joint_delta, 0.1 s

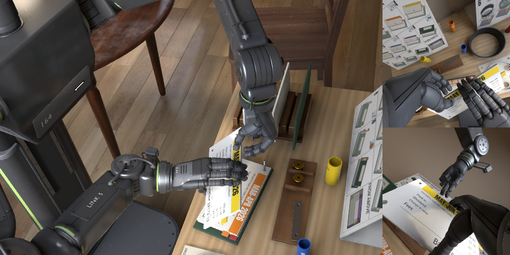R joints 74 36 -107 123 -23 -63 104, 508 10 167, 61 35 -71, 65 29 70, 81, tips 12 -20 98, 17 96 100, 3 94 102, -10 94 100, -24 88 85. L joints 115 18 -121 79 120 -74 79, 531 55 232, -54 -31 -78, -68 -39 62, 13, tips 13 -27 104, 20 -52 105, 6 -53 105, -8 -34 53, -18 -33 48. Torso joints 688. Base. Camera 778 -466 915, -39 57 -72, 88 46 -12

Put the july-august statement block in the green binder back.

R521452507492631445474500t500504501i500493503m501498500r500498501 L563594457631420550505499t500500500i500500500m500500500r500500502l501500502 B500500500
